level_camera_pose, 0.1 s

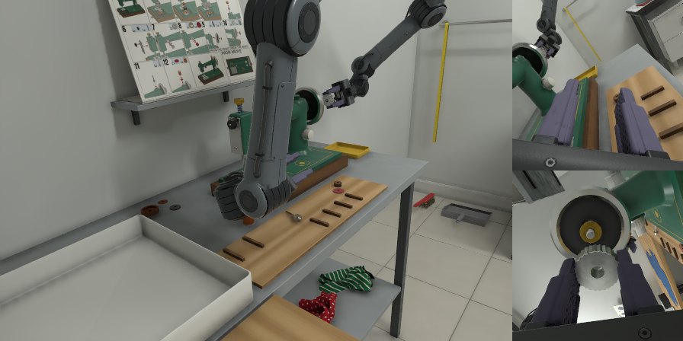R 244 254 1297, -68 5 -73, 26 95 -18, 39. L 78 303 783, 68 0 73, 53 69 -49, 38. Base. Camera 449, -3 36 93, 100 7 0
R561564574432505427526595482039 L520576446568500573553569451038 B500500500

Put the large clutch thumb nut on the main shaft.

R559563573432500427520596482033
